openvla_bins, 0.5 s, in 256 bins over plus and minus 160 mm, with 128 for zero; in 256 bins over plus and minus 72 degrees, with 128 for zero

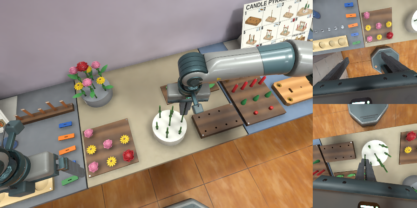R 105 27 704, 4 45 89, -100 4 3, 5. L -282 215 516, 3 48 87, 96 -27 12, 128. Base. Camera 793, -2 -48 -88

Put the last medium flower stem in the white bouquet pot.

128 132 137 128 128 128 0 128 128 128 128 128 128 255 128 128 128
